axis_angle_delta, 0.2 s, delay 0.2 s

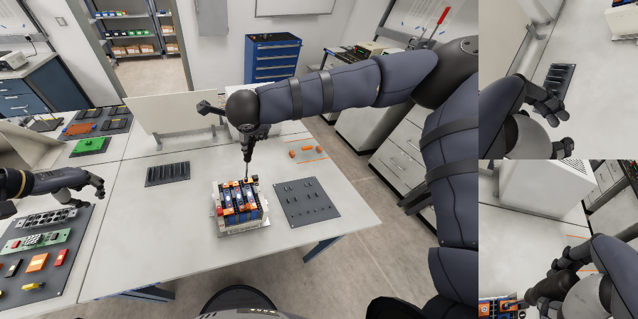R 519 -57 304, 1 0 -100, 92 -39 1, 22, tips 21 27 124, 24 64 126, 6 64 125, -10 43 56, -22 42 51. L 393 399 243, -1 0 -100, -82 57 1, 19, tips 15 -30 124, 24 -64 125, 7 -64 125, -10 -40 66, -22 -39 60. Base. Camera 129 -6 675, 67 -4 -74, -5 -100 0

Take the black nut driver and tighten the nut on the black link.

right position: 0.0 0.1 0.7; rotation: 0.44 -0.30 -0.85 0.7; gripper: 0.7; thumb: 0.2 2.3 -0.7; index: -0.3 -1.2 -0.4; middle: -0.1 -1.0 -0.5; ring: 0.0 0.0 0.0; little: 0.1 -0.1 0.1
left position: 0.0 0.1 0.0; gripper: 1.9; thumb: 0.0 0.0 0.0; index: 0.0 0.0 -0.1; middle: 0.0 0.1 0.0; ring: 0.0 0.0 0.0; little: 0.0 0.0 0.0
base: 0.0 0.0 0.0
